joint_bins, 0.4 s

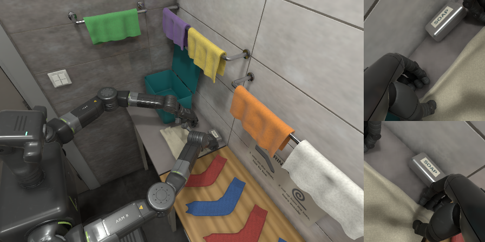R joints 91 -3 -84 38 -112 54 -149, 707 55 857, -3 10 -99, 97 26 0, 27, tips 15 27 124, 21 69 125, 4 69 125, -13 70 121, -28 73 109. L joints 95 33 -94 64 73 -51 24, 703 226 857, 1 5 -100, -98 21 0, 30, tips 15 -25 124, 21 -69 126, 4 -70 126, -13 -70 122, -28 -73 109. Torso joints 216. Base. Camera 310 -476 1755, 30 61 -73, 90 -44 0

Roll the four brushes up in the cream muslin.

127 127 128 126 128 127 127 84 128 128 128 128 128 128 128 128 128 128 128 128 128 128 128 127 128 128 127 127 129 128 82 128 128 128 128 128 128 128 128 128 128 128 128 128 128 128 128 128 128 128
